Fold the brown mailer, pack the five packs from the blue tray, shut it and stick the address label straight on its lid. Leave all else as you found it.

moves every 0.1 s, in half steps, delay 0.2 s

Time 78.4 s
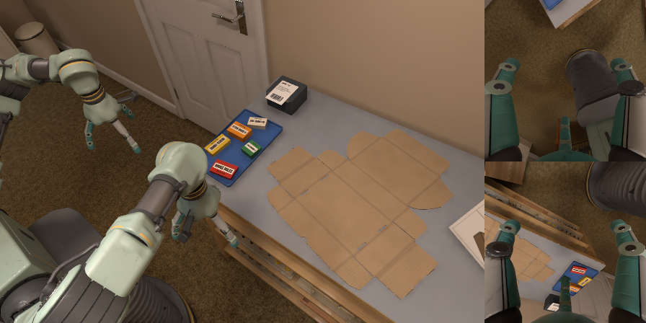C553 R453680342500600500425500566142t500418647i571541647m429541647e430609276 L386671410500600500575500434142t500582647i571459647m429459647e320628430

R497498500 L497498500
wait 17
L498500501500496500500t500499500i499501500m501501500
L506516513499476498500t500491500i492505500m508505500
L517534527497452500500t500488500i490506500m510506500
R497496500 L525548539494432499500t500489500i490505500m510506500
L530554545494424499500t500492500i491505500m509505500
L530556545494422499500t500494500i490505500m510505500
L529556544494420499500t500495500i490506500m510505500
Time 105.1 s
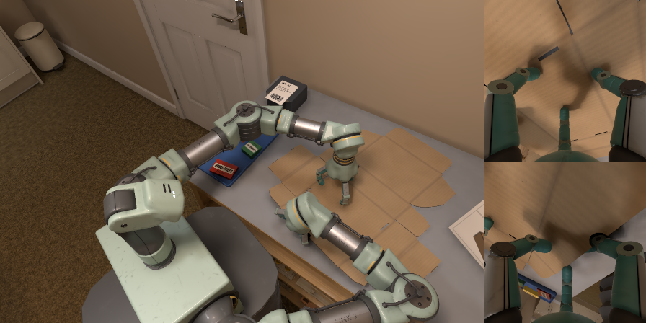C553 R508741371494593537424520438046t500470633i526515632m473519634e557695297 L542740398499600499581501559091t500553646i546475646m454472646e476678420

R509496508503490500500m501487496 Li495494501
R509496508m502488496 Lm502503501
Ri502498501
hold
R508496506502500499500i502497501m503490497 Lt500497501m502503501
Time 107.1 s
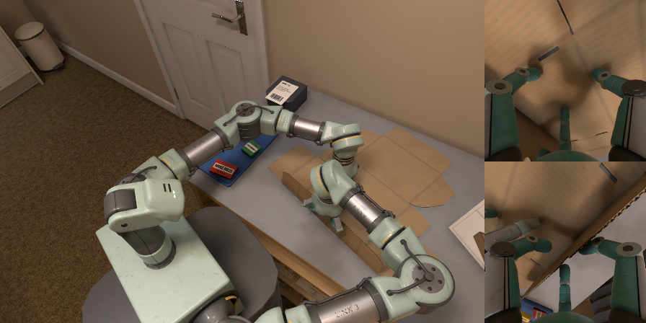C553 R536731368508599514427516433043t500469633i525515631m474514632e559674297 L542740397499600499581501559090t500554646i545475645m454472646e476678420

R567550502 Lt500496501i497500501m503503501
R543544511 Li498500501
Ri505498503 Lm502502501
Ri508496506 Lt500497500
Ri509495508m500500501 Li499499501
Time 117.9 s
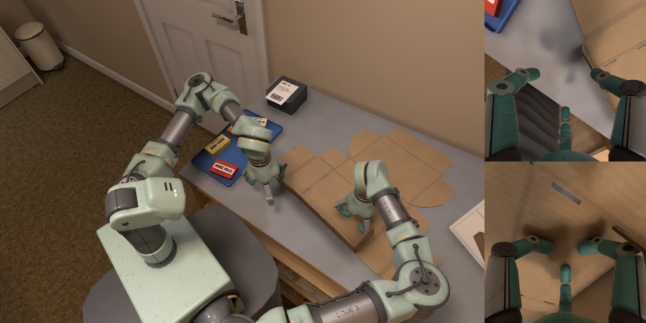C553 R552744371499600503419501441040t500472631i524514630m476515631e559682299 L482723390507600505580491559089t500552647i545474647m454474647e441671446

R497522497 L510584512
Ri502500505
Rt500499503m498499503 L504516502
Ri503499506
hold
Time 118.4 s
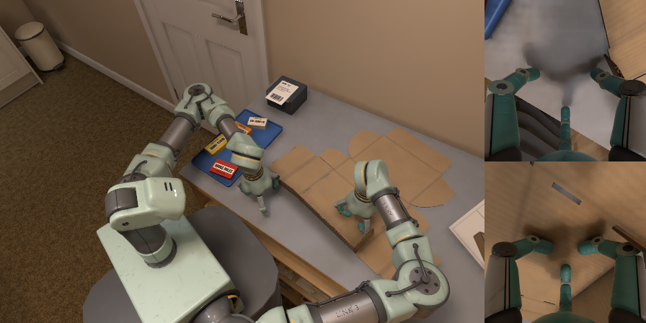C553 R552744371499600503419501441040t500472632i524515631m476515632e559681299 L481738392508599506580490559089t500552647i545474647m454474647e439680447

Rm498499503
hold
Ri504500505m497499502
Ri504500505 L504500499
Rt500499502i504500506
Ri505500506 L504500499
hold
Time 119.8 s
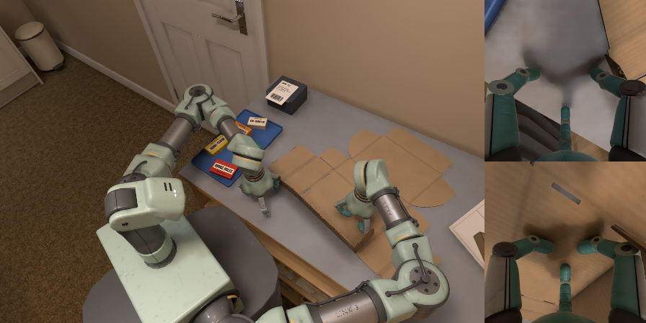C553 R552744371499600503419501441039t500472633i524514632m476514633e559681299 L484738393508599507580489559078t500546646i541477646m459476646e439680447

Rt500498502 L586494528498500501500t500488489i489506488m511507488
Rm496499502 L591484503497500503500t500489492i490506491m510506491
Ri508501507 L587476480495500507500i490505495m510505495
Rm496500502 L576472460494500508500i491505499m509505499
L560470450492500509500i489506500m511506500
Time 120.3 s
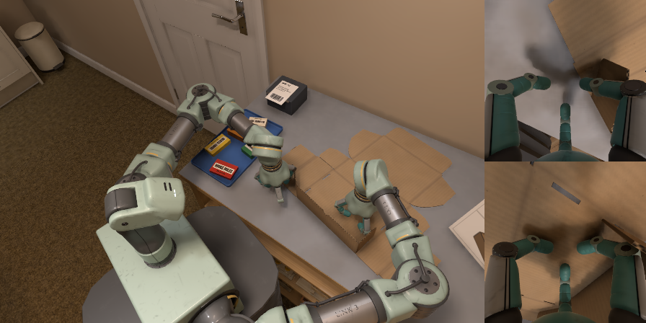C553 R552744371499600502419501441040t500472633i524514632m476513633e559681299 L500736398506600505580492559041t500528633i525486633m475486633e446678444

L548472445492500509500t500498500i496503500m505503500
Ri509502507 L536478446494500508500t500495500i495503500m505503500
Rm496501502 L528492453t500494499m503502499
L522506461t500499499i498501499
Ri510502507 L520514468t500494496i490506493m509506493
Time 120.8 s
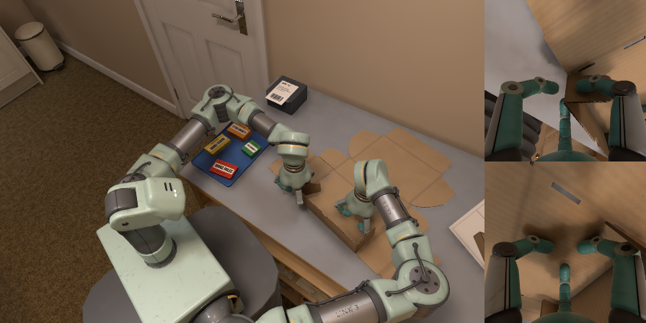C553 R552744371499600503419501441040t500472633i524514632m475513633e558681299 L510732387500600500580500559024t500524633i516491633m485490633e459675436

Ri510502508 L517516473t500489493i484509487m515509487
L512512480t500491495i488507491m511507491
L508506485t500494496i492505494m507505494
Ri511502508m496502502 L506502485i494504496m505504496
L507502484t500490496i491506495m508506495
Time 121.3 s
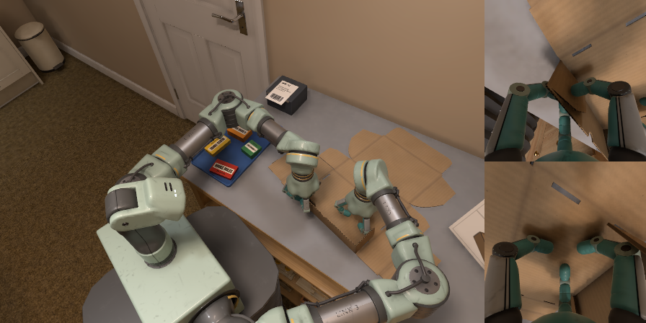C553 R552744371499600502419501441040t500472633i524514632m475513633e559681299 L512734383500600500580500560007t500518629i507496627m494495626e464677433

L506502482t500490497m508506496
Ri510503508 L506502482t500492497i492505496m506505497
Ri510503508 Lt500494498i494503498m503503498
Lt500496499i497502499m500502500
L505502488t500497500i498501500m498501501
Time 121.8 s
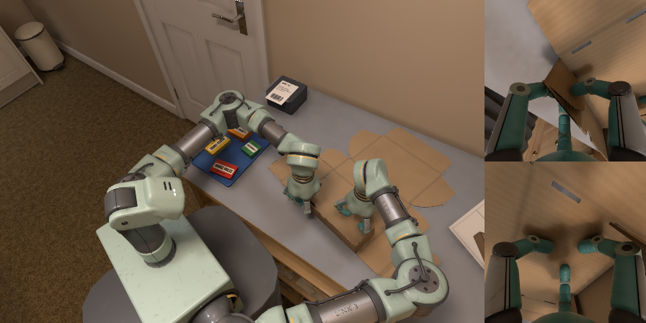C553 R552743371499600502419500441041t500472633i525514632m475514633e558681299 L513734381501600500580499560007t500518631i508496629m496496628e465677432

Lt500498500i500500501m497500501
Lt500499500i501500501m496500502
Lt500499500i501500501
Rm497502502 Li501500501m497500501
Lt500499500i501500501
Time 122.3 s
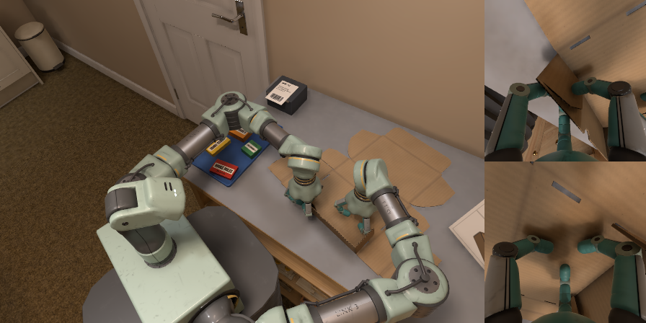C553 R552743371499600502419500441041t500472633i525514632m475514633e558681299 L513734380501600500580500560011t500519632i509494631m492494631e466678431

Rm498502502 Lt500500499m498500501
Rt500498501 Lt500501500i502500500m498500501
Ri510503508
R500500500500500500500 Lt500498500i500501500m500501500
Ri510504508 Lt500498500
R500500500t500498501i510504508
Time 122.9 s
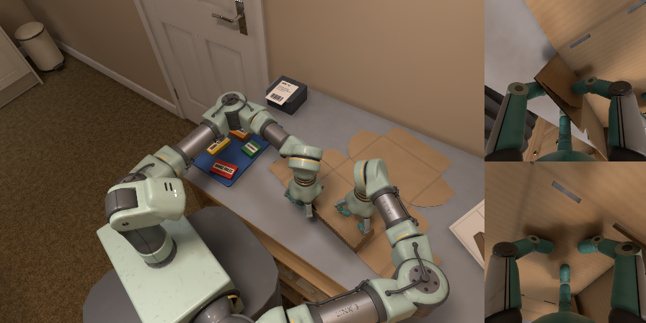C553 R552743371499600502419500441041t500471633i525514632m475514633e558681300 L514734379500600500580500559014t500520632i511494632m490494632e466678431

Rt500501499m501499499
Rm502499498
Ri508502504
R499498498500500500500
Ri508502503m501499500
Ri507502503
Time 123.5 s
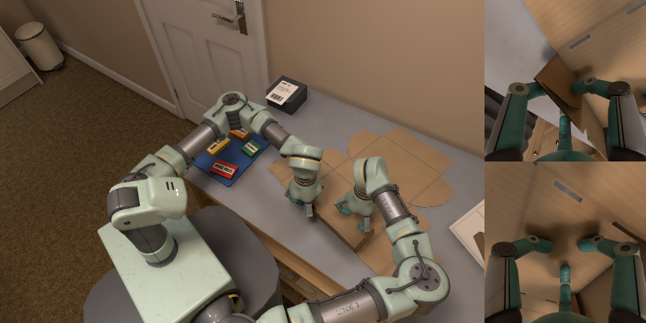C553 R552743371499600502419500441043t500471633i526515635m475515633e558680300 L514734380500600500580500559013t500519632i510494632m490494632e466677431

Ri506501501
Ri504501501
R499498498i503501500
Ri502501500
Ri501500499
Ri499500499
Rt500499500i499500498m498501500 L499498498
R497496500i497500498 L498482501t500502500i503498501m497499501
L499464506t500506501i510494501m490495501
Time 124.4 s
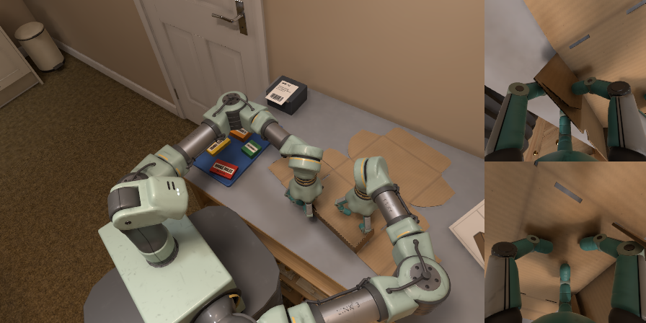C553 R552742371499600501419500441044t500471633i529516635m475514633e558680300 L514734380500600500580500559013t500519632i510494632m490494632e466677431

Rt500499500 L501448510t500510500i515492500m485492500
L499442511t500509500i513493500m486492500
L497440513t500507500m488493500
R500496500 L500440516t500505500i505498500m493496500
R514486504503500500500 L518452537498488501500t500502500m498499500
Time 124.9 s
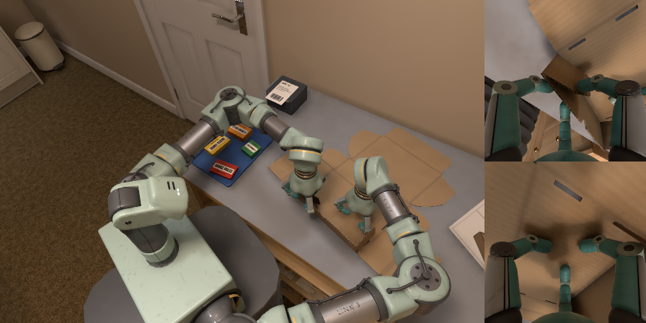C553 R552742371499600502419500441045t500470633i527516633m474515633e558680300 L514725382500600500580500559045t500531633i525485633m473484633e465671431

R533472509 L543466564497476503500t500499500i501500500m501501500
R563470523 L562478587495466504500
R588478536501500502500 L566486598495462504500m502501500
R601500546 L557500606495460504500
R600518545 L542514610494458502500
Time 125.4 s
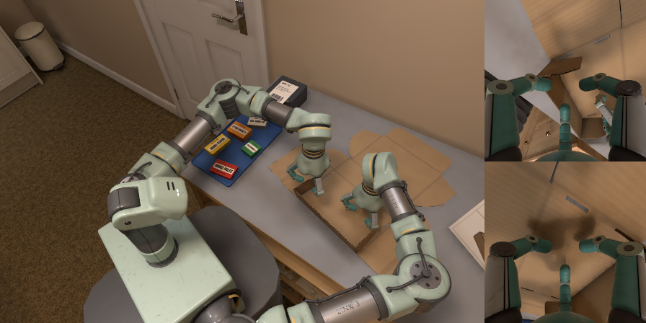C553 R563739375498600503419500441045t500470633i527516633m474515633e558677302 L524719396498600497568503573046t500531633i527485633m473485633e463666432

R571530532 L524532613494458502500
R538536515 L507546611494458502500
R514536504 L499560608495458504500
R502534499 L498568601495460504500
R499532498t500498501i500499501m501500500 L509578592495460504500
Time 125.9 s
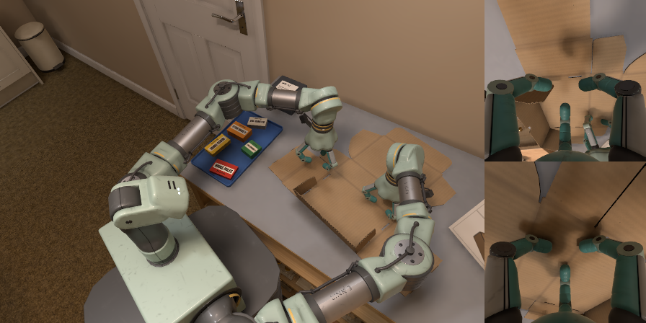C553 R574744381498600503419500441045t500470632i526516631m474515633e554679311 L528727418497600492544509590045t500531633i527485633m474485633e460670435

Rt500502499i496497500m504498498 L523584580495460504500
Rt500505498i493495498m508496497 L522568555497470503500
Rt500509497i489492496m512493495 L516540528
Rt500506499i492494499m508495497
Rt500502502i499498502m501499501
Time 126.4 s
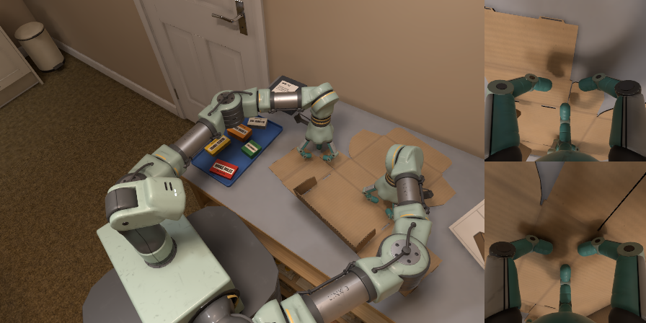C553 R575745381499600504419501441033t500473629i520513627m480512629e554680312 L531740431497599488524512596045t500531633i527485633m474485633e462679434

Rt500498504i504502505m496502503
Rt500497505i506503506m494503504
Rt500496504i507504505m494504504
Rt500496504i508504505m493504504
Ri508505505
Rt500495504
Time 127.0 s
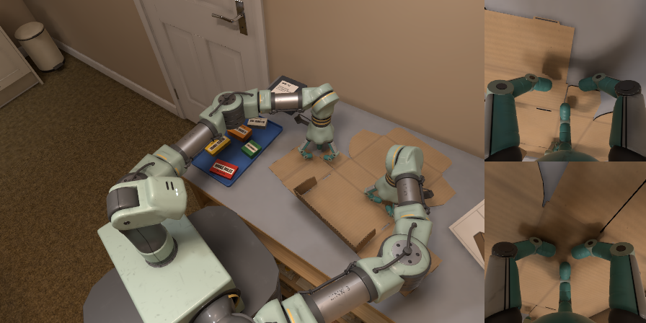C553 R575745381499600504419502441028t500475628i517509627m481510628e554680312 L531740431497599488523512596045t500531633i527485633m474485633e462680434

Rm494504504
Ri508505505 L499496498
Rm494504504
hold
L499498498
L500502497
L500508497
L502516496
L502518496
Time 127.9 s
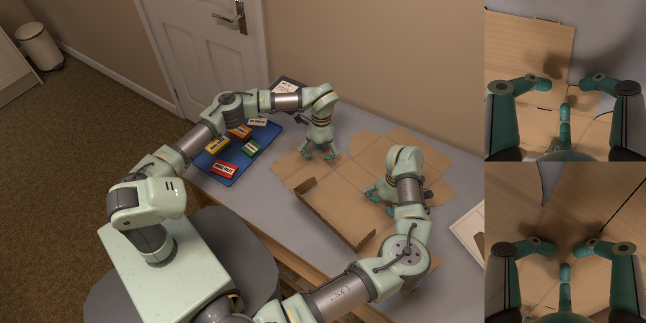C553 R575745381499600504419502441030t500475628i519510627m480511629e554680312 L531740431497599489523512596045t500531633i527485633m474485633e462680434

L504516492500498500500
L507510489
L510504484
L512502483
L512494483
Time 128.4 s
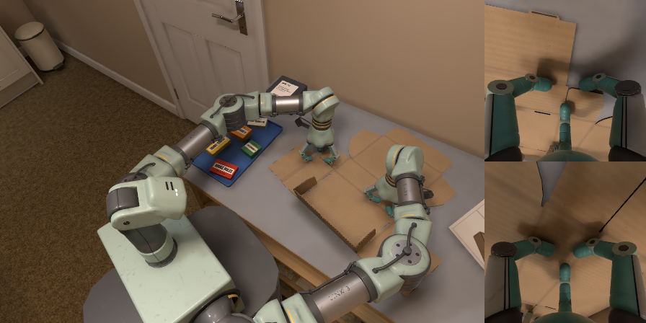C553 R575745381499600504419502441030t500475628i519510627m480511629e554680312 L532743430497599488523512597045t500531633i527485633m474485633e463682433

L510478487t500499500
L511462485t500498499
L512450483
L515448477t500495498
L518450472t500494498
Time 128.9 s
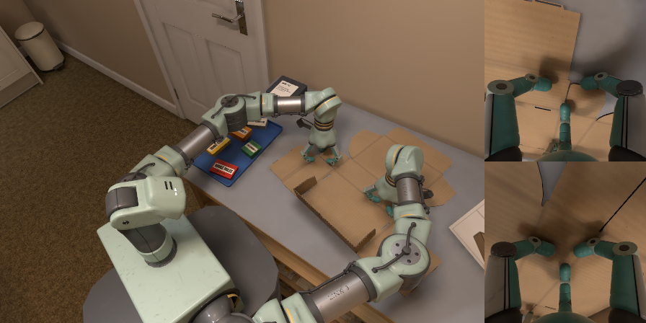C553 R575745381499600504419502441031t500475629i519510627m480512629e554680312 L533740429497599489521512597047t500534634i527485633m474485633e464679432

L522454466
L525458461t500493498
L518466469497506497500
L502474490496508493500t500494499
L482490515494510487500t500495500e467516533
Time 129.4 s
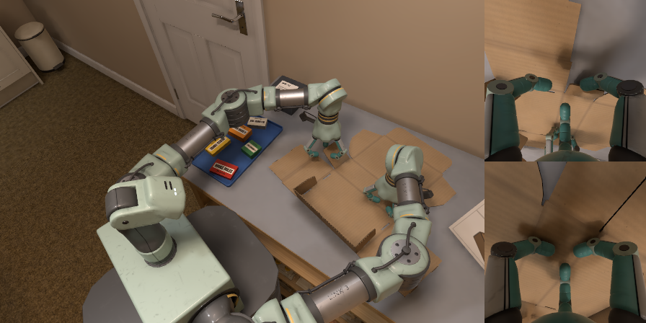C553 R575745381499600504419502441031t500474629i519510627m480511629e554680312 L536730425498599489521511597046t500531632i527485633m474485633e468673429

L470510536491512479500
L468530543491514474500t500502501
L471548540490516469500t500504501
L479558531492516468500
L487562522492516468500
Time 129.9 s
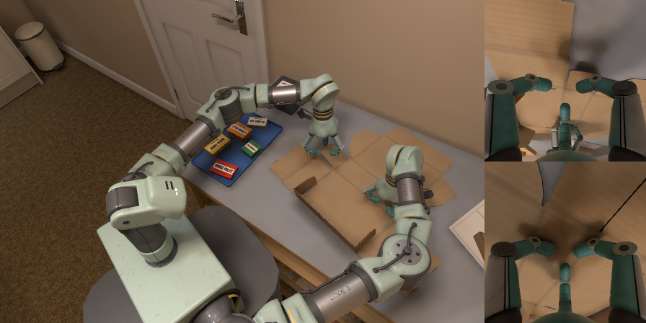C553 R575745381499600504419502441031t500474629i519510627m479511629e554680312 L533731429509598485530512595043t500527632i527485633m474485633e456679438

L503552503492512475500
L526526481496508485500
L543492461505504496500
L549460449515500508500
L549446443523498515500
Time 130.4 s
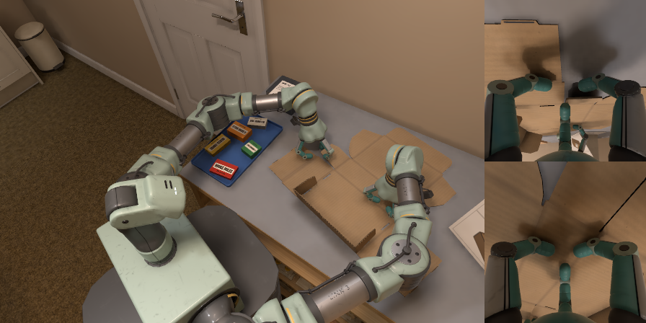C553 R575745381499600504419502441031t500474629i519510627m479512629e554680312 L534741430524595478541511591045t500530632i527485633m474485633e450689440

L551444439520498515500
L557456437513500510500
L565474441505500503500
L570494444499500498500
L573516450491500492500
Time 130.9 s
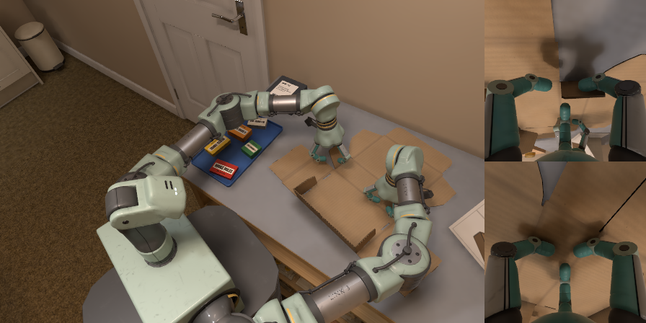C553 R575745381499600504419502441031t500474629i519510627m479511629e554680312 L545731418517598489540503592045t500530632i527485633m474485633e466679431

L567536455487500490500
L552558462488500492500t500500501
L537560472492500494500
L519544482i498501499
L505510496
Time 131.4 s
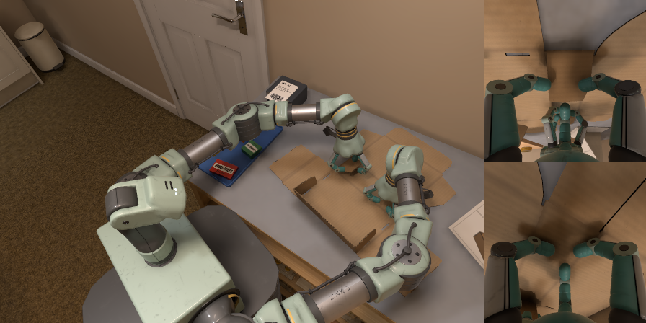C553 R575745381499600504419502441031t500474629i519510627m479511629e554680312 L557737410521596483540507591045t500530633i527485633m474485633e475685420

L492474509502500499500t500500499
L482452523504500502500i500499501
L473442536509500505500i500499501
L464450548513500510500i501499501
L457464554513500510500
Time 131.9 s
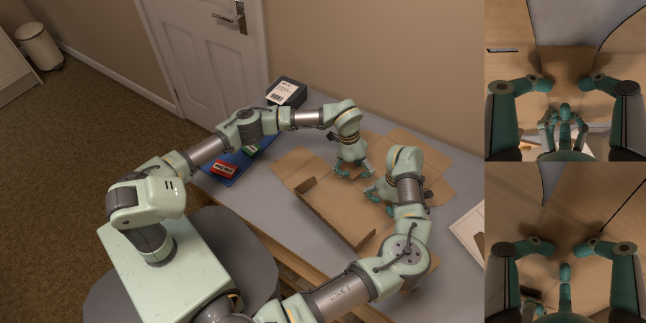C553 R575745381499600504419502441031t500474629i519510627m479511629e554680312 L558736411521596483540507591044t500530632i525485632m474485633e474682422

L460478552509500508500
L471488534
L486494517503500503500
hold
hold
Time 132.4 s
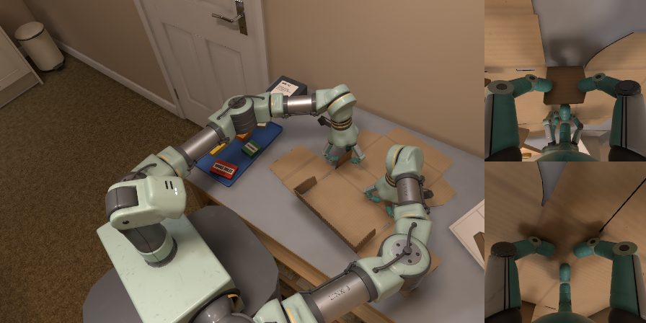C553 R575745381499600504419502441031t500474629i519510627m479511629e554680312 L550731420517598490540503592045t500530632i526485633m474485633e470677426

hold
R490484498497514505500 L502468490503508503500t500499500i499501500m501501500
R491450495495530507500t500495504i507505505m495504504 L507440481504518505500i497502499m503502499
R500432469494544508500t500495503m495504503 L514432460508530506500t500493497i489507495m511506495
R515430433495548507500t500497501i504503502m496502501 L517450442510538509500t500498500i498501499m502501499
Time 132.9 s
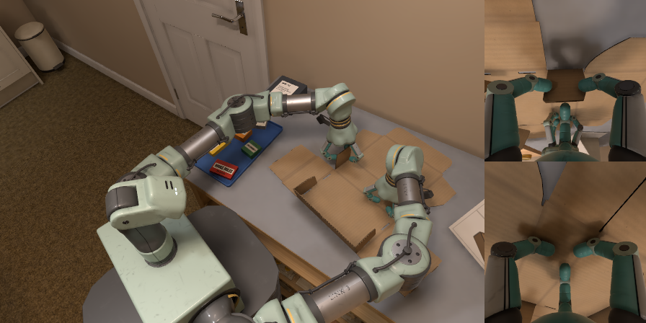C553 R574744381498600503418500443037t500473630i522512630m477513631e554679312 L550729420515598491542502591044t500530632i526485633m474485632e472674425

R525450401496550508500 L519484429512544511500t500500501i502499501m498499501
R532468385495548509500 L522518432512544511500
R539484381495548509500 L517550449512544511500
R544496388494548508500e520514418 L510572471512544511500
R552524415494548508500e510528453 L503588487510538509500
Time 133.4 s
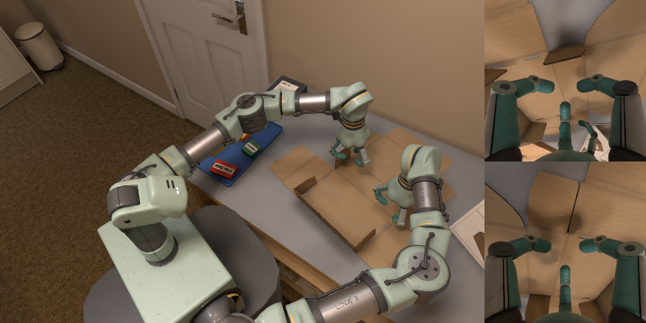C553 R579734366493600501404494474047t500468632i527516633m472516632e559673297 L555724409506600495565500576040t500528633i524486632m476486632e481669413

R556548448494546508500 L498596494508530506500
R543546477495534507500 L496582498
R524528491 L496564501
L494546499
L493536498
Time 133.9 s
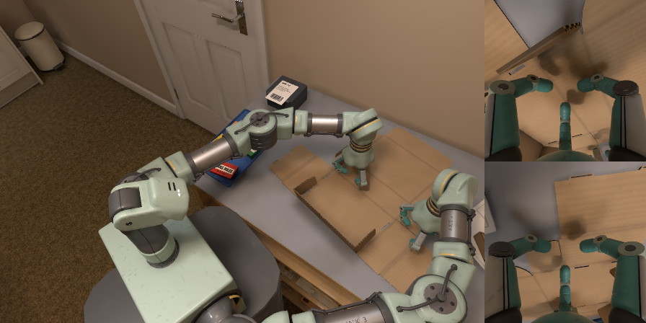C553 R589740353487599500401487505048t500468632i528516633m472516632e560678291 L556742407500600500580500560041t500528633i525486632m476486632e485678408

L493528498
hold
Lm500499502
L495526497i500500503
Lt500500502m500499503
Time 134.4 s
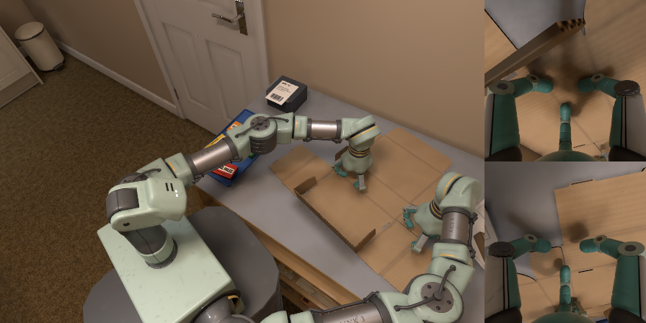C553 R589740352488599501401488506048t500468632i528516633m472516632e560679291 L556744407501600501580499560041t500529631i525486631m476486631e485680407

Li500500504
Lt500500503m499499504
hold
Li500499504m499499504
R497498503 Li500499504m499499504
Lt500500503
Li500499505
Lm499499504
hold
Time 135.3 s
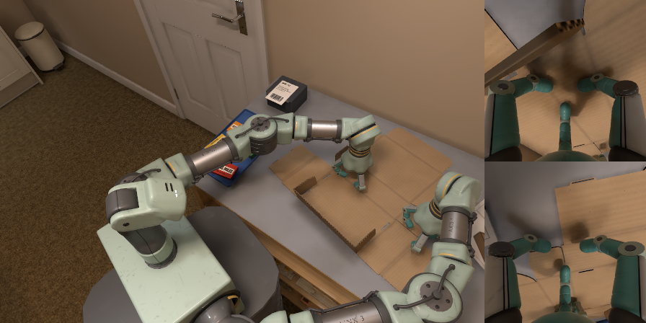C553 R589740352488599500401488506048t500468632i528516633m472516632e560679292 L556744407501600500580499560040t500528633i525486632m476486632e485680407

Lm498499504
R498502501
R500508503 Li501499504
R498516504
R498520504
R495516507
R491510510 Lt500501501
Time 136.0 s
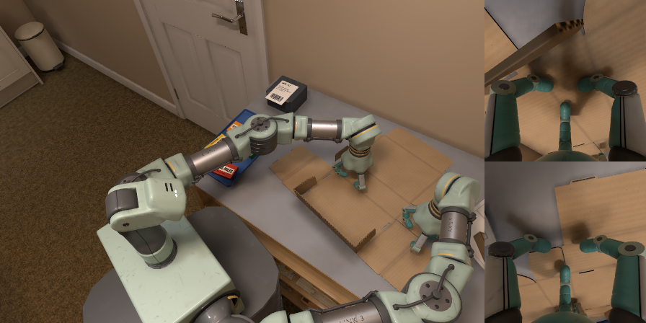C553 R589742353488599500401488506048t500468632i528516633m472516632e560680292 L556743407501600500580499560040t500528633i524486633m476486633e485680407

R489502515 Lm497498504
R486500517
R487492516
R489476515500500500500t500500501 Li501498504
R488460517
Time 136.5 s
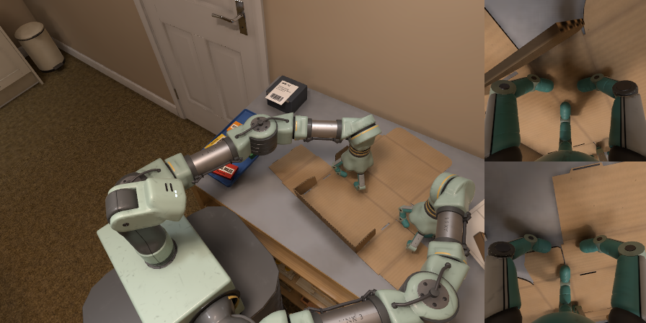C553 R588743354488599500401488506048t500468632i528516633m472516632e560681293 L556743407501600500580499560040t500528633i524486633m476486633e485680407

R487450519
R482448523 Lm496497504
R479450528t500504498 Lt500501501i501497504
R476454533t500505498
R474460537t500506498 Lm495496504
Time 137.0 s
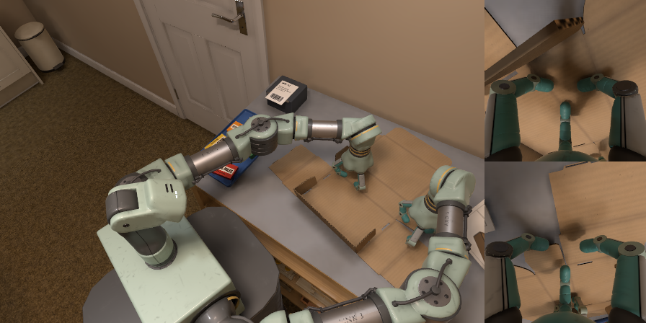C553 R586735356489599500401489508050t500465634i528516633m472516632e560675294 L556744407501600500580499560040t500528633i525486633m476487632e485680407

R481466527504494502500
R497476503510492502500t500505499
R513492478517490502500t500504500 Li502496504
R528512461524488501500 Lt500501501m495496504
R531532459530486501500t500498501
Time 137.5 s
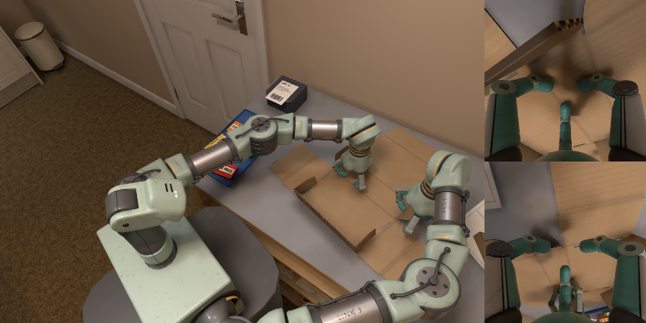C553 R585728359489599504401489504046t500471631i528516633m472516633e560672294 L556744407501600500580500560040t500528633i524486632m476486632e485680407

R527548464531484500500 Lm495496504
R522558474531484500500t500497501
R516564482531486500500 Lm495495504
R503552503526488499500
R487524531 Li503496505
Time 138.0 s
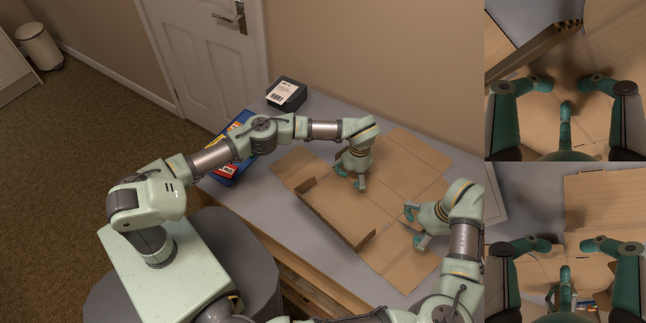C553 R590736353487597522401489492047t500468632i528516633m472516633e562683279 L556744407501600500580499560040t500528632i524486632m476486632e485680407

R474488556501496494500 Lm494495505
R464458564487500487500
R460444565479502484500
R457444567480502485500 Lt500502502
R458458574487500490500
